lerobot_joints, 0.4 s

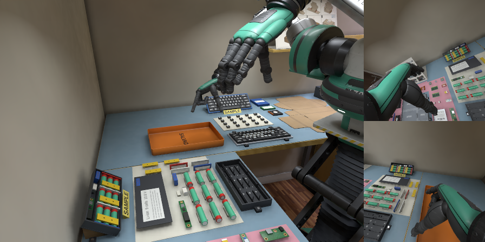R joints 24 134 -60 131 -117 -10 -95, 363 -406 181, 22 48 -85, 92 -39 2, 72, tips 15 -12 123, 15 106 124, 6 44 74, -10 40 66, -21 39 60. L joints 97 13 -56 91 53 -110 60, 519 -9 408, 0 0 -100, -100 0 0, 96, tips 15 12 123, 21 -106 124, 4 -106 125, -13 -107 122, -28 -104 102. Torso joints 261. Base. Camera 833 347 531, -39 -82 -41, -90 44 -3
{"right_j1.pos": 24.2, "right_j2.pos": 134.4, "right_j3.pos": -59.5, "right_j4.pos": 131.1, "right_j5.pos": -117.2, "right_j6.pos": -10.4, "right_j7.pos": -95.4, "right_grip.pos": 75, "right_thumb_x.pos": 15.1, "right_thumb_y.pos": -12.3, "right_thumb_z.pos": 123.0, "right_index_x.pos": 15.5, "right_index_y.pos": 105.5, "right_index_z.pos": 123.8, "right_middle_x.pos": 6.1, "right_middle_y.pos": 43.7, "right_middle_z.pos": 74.3, "right_ring_x.pos": -10.0, "right_ring_y.pos": 40.0, "right_ring_z.pos": 66.0, "right_little_x.pos": -21.0, "right_little_y.pos": 38.6, "right_little_z.pos": 60.0, "left_j1.pos": 96.8, "left_j2.pos": 13.4, "left_j3.pos": -55.9, "left_j4.pos": 91.0, "left_j5.pos": 52.5, "left_j6.pos": -110.3, "left_j7.pos": 59.7, "left_grip.pos": 100, "left_thumb_x.pos": 15.0, "left_thumb_y.pos": 12.0, "left_thumb_z.pos": 123.1, "left_index_x.pos": 21.1, "left_index_y.pos": -105.7, "left_index_z.pos": 124.2, "left_middle_x.pos": 4.0, "left_middle_y.pos": -106.2, "left_middle_z.pos": 125.3, "left_ring_x.pos": -12.6, "left_ring_y.pos": -106.9, "left_ring_z.pos": 121.5, "left_little_x.pos": -28.1, "left_little_y.pos": -104.4, "left_little_z.pos": 102.2, "t1.pos": 261.0, "forward.pos": 0.0, "left.pos": 0.0, "turn_left.pos": 0.0}

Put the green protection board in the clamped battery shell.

{"right_j1.pos": 30.1, "right_j2.pos": 121.3, "right_j3.pos": -60.7, "right_j4.pos": 126.7, "right_j5.pos": -94.2, "right_j6.pos": -13.9, "right_j7.pos": -84.0, "right_grip.pos": 74, "right_thumb_x.pos": 14.9, "right_thumb_y.pos": -12.0, "right_thumb_z.pos": 123.1, "right_index_x.pos": 15.4, "right_index_y.pos": 105.6, "right_index_z.pos": 124.0, "right_middle_x.pos": 6.1, "right_middle_y.pos": 43.5, "right_middle_z.pos": 74.8, "right_ring_x.pos": -10.4, "right_ring_y.pos": 39.9, "right_ring_z.pos": 66.2, "right_little_x.pos": -21.1, "right_little_y.pos": 38.9, "right_little_z.pos": 59.8, "left_j1.pos": 96.9, "left_j2.pos": 13.3, "left_j3.pos": -55.8, "left_j4.pos": 90.9, "left_j5.pos": 52.6, "left_j6.pos": -110.4, "left_j7.pos": 59.7, "left_grip.pos": 100, "left_thumb_x.pos": 15.0, "left_thumb_y.pos": 12.0, "left_thumb_z.pos": 123.1, "left_index_x.pos": 21.1, "left_index_y.pos": -105.6, "left_index_z.pos": 124.2, "left_middle_x.pos": 4.0, "left_middle_y.pos": -106.2, "left_middle_z.pos": 125.3, "left_ring_x.pos": -12.6, "left_ring_y.pos": -106.9, "left_ring_z.pos": 121.5, "left_little_x.pos": -28.1, "left_little_y.pos": -104.4, "left_little_z.pos": 102.2, "t1.pos": 260.3, "forward.pos": 0.0, "left.pos": -0.1, "turn_left.pos": 0.0}
